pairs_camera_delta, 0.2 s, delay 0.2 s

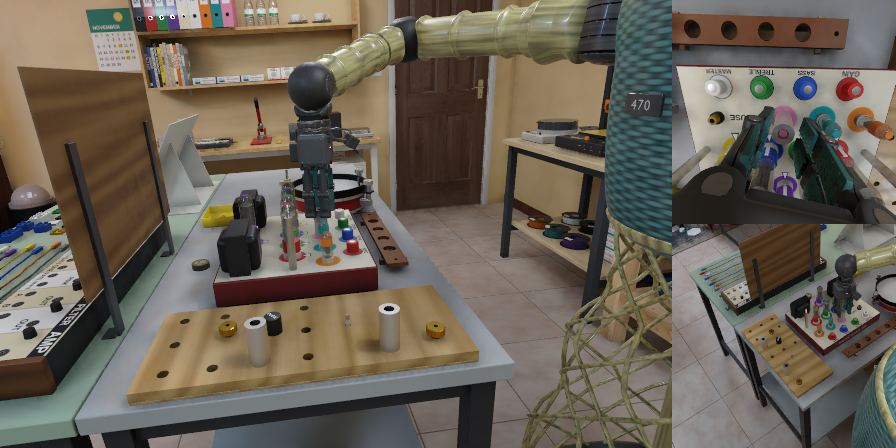R -32 -38 845, 6 94 34, -16 34 -93, 36. Base. Camera 361, -6 -94 -33

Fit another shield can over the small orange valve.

position x=+12 y=-20 z=-63 rotation rx=+0.1 ry=+0.0 rz=+0.0
